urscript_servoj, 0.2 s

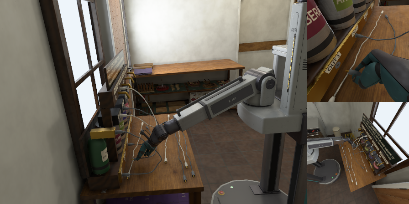R joints -14 71 141 -36 -46 137, 763 101 47, 61 33 -72, 10 -93 -34, 0, tips 15 37 122, 16 63 122, 7 33 70, -8 28 64, -17 31 56. Torso joints 686. Base. Camera 621 1229 798, 2 -94 -34, -100 1 -8
servoj([-0.2408, 1.2335, 0.141, -0.6212, -0.8065, 2.3864])
rq_move(255)
set_thumb([0.015, 0.037, 0.122])
set_index([0.016, 0.063, 0.122])
set_middle([0.007, 0.033, 0.070])
set_ring([-0.008, 0.028, 0.064])
set_little([-0.017, 0.031, 0.056])
set_torso([0.686])
set_base([0.000, 0.000, 0.0000])

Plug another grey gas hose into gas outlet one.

servoj([-0.2344, 1.2424, 0.155, -0.6139, -0.8134, 2.3715])
set_thumb([0.017, 0.046, 0.118])
set_index([0.017, 0.056, 0.121])
set_ring([-0.008, 0.029, 0.063])
set_little([-0.017, 0.031, 0.057])
set_base([0.000, 0.000, -0.0001])
